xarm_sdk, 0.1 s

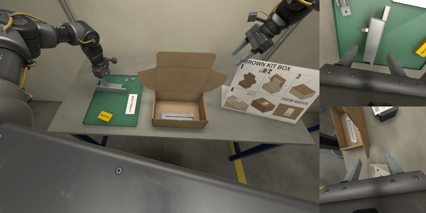R 668 -203 325, -8 41 -91, 98 19 0, 60. L 583 464 110, 0 0 -100, -99 -12 0, 75. Base. Head 14 59. Camera 116 16 698, 51 12 -85, 24 -97 0
right.set_servo_cartesian([667.7, -203.4, 325.2, -180.0, -24.9, 101.0])
right.set_gripper_position(467)
left.set_servo_cartesian([582.8, 464.2, 109.8, -179.9, -0.1, -83.2])
left.set_gripper_position(582)
base.move(0.0, 0.0, 0.0)
head.move(13.6, 58.6)

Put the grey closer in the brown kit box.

right.set_servo_cartesian([668.1, -203.3, 325.0, -180.0, -25.0, 100.9])
left.set_servo_cartesian([584.0, 464.6, 74.5, -179.9, -0.1, -83.2])
head.move(13.4, 58.6)
